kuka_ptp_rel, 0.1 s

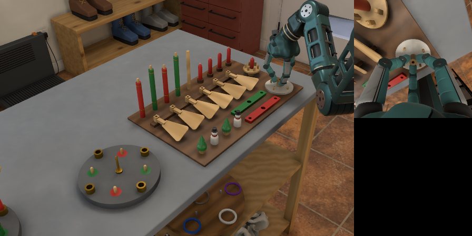R joints 26 16 114 35 -105 136, 453 -114 41, 0 -1 -100, -82 -57 1, 15, tips 0 -15 153, 14 8 154, -14 8 153. Torso joints 635. Base. Camera -298 685 690, 70 -38 -60, -51 -86 -5

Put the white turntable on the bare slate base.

PTP_REL {A1 0.02, A2 0.12, A3 0.09, A4 0.04, A5 -0.19, A6 0.11}
GRIP(0.0)
SET_thumb({thumb_x 0.0, thumb_y 2.0, thumb_z -1.5})
SET_index({index_x -6.4, index_y -4.2, index_z -3.5})
SET_middle({middle_x 6.4, middle_y -4.3, middle_z -3.5})
